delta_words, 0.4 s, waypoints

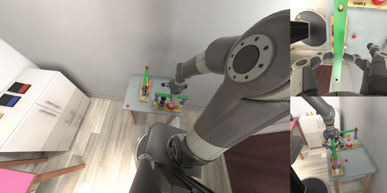R 207 659 367, 0 100 1, 13 -1 99, 27, tips 0 -27 158, 30 94 176, 0 23 160, -30 95 176. Camera 871, 0 88 48, 100 0 0

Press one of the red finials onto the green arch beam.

R left 2 up 15 tipright 1 open 1t500500500i500526485m500501500r500522487
